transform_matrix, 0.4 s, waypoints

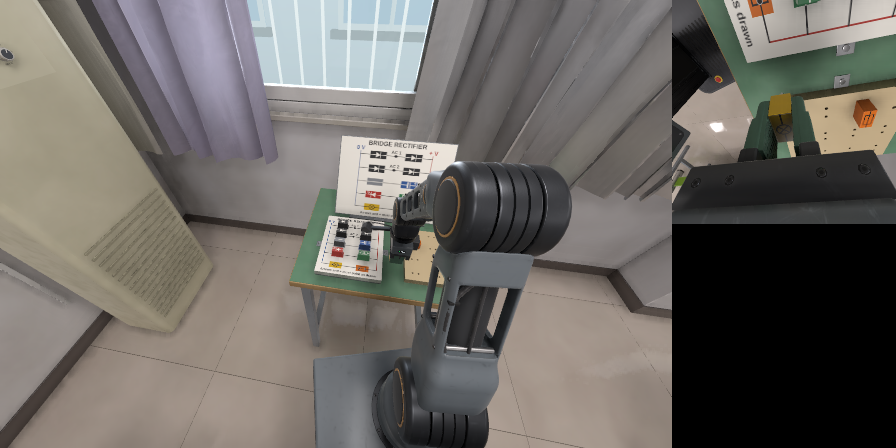R 426 -67 927, 0 -1 -100, 96 -27 0, 18. Base. Camera 19 158 1529, 68 -7 -73, -10 -99 0
matrix: 0.268 0.963 0.001 0.426 0.963 -0.268 -0.009 -0.067 -0.008 0.003 -1.000 0.927; gripper: 0.018
base: 0.000 0.000 0.000

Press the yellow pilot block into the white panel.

matrix: 0.267 0.964 0.002 0.465 0.964 -0.267 -0.003 0.092 -0.002 0.002 -1.000 0.916; gripper: 0.009
